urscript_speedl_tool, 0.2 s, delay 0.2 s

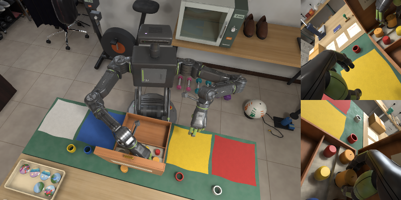R -25 1016 274, -4 100 -8, 88 -1 -47, 33, tips 16 22 124, 24 70 125, 6 69 125, -10 43 56, -22 42 51. L 242 917 405, -2 100 -2, 25 2 97, 51, tips 15 -14 124, 23 -80 126, 6 -80 125, -10 -41 66, -21 -39 60. Base. Camera 1864, 1 84 54, 100 -1 0

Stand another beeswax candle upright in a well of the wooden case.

speedl(in_tool([0.002, 0.018, 0.016, 0.00, 0.00, 0.00]), a=5) # right
rq_move(207) # right
set_thumb([0.000, 0.000, 0.000]) # right
set_index([0.000, 0.000, 0.000]) # right
set_middle([0.000, 0.000, 0.000]) # right
set_ring([0.000, 0.000, 0.000]) # right
set_little([0.000, 0.000, 0.000]) # right
speedl(in_tool([0.000, 0.000, 0.000, 0.00, 0.00, 0.00]), a=5) # left
rq_move(120) # left
set_thumb([0.000, 0.000, 0.000]) # left
set_index([0.000, 0.000, 0.000]) # left
set_middle([0.000, 0.000, 0.000]) # left
set_ring([0.000, 0.000, 0.000]) # left
set_little([0.000, 0.000, 0.000]) # left
set_base([0.000, 0.000, 0.00])
